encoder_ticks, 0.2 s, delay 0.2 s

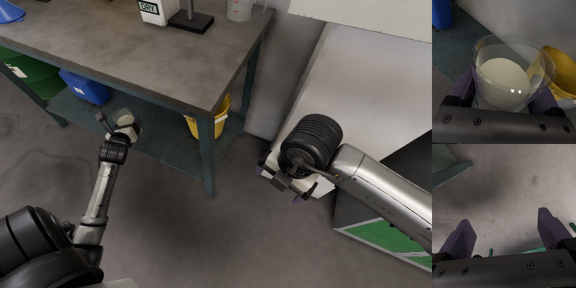R joints 89 12 -86 104 -90 94 -88, 435 43 568, 0 0 -100, 0 -100 0, 94. L joints -18 11 42 117 -3 -40 -147, 320 625 395, 63 71 -31, 77 -62 15, 73. Torso joints 88. Base. Camera 210 46 1002, 39 35 -85, 67 -74 0
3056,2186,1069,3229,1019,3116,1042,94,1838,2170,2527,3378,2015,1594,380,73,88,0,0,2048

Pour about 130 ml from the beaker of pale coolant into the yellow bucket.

3055,2186,1068,3228,1018,3115,1042,94,1917,2197,2453,3304,2077,1577,380,65,89,0,0,2048
